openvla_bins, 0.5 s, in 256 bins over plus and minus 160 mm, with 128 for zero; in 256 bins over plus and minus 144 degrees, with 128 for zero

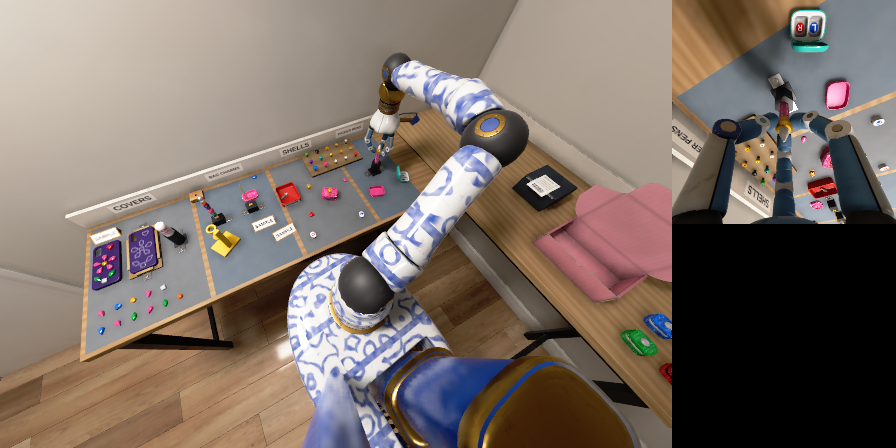R 151 -261 783, -1 50 87, -52 74 -43, 15, tips 0 -16 146, 14 9 146, -13 8 146. Base. Camera 1511, 0 -50 -87

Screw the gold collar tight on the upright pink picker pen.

128 128 128 128 156 177 1 128 128 128 128 127 127 128 128 128 128 128 128
